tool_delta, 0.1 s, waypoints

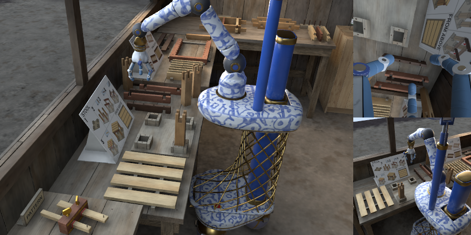R -171 795 1696, -1 100 0, -90 -1 44, 77, tips 0 -47 146, 40 23 146, -41 23 147. Base. Camera 1816, 1 53 85, 100 -3 0

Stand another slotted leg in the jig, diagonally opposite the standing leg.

R499500500499499501500i500500500m500500500 B551464462
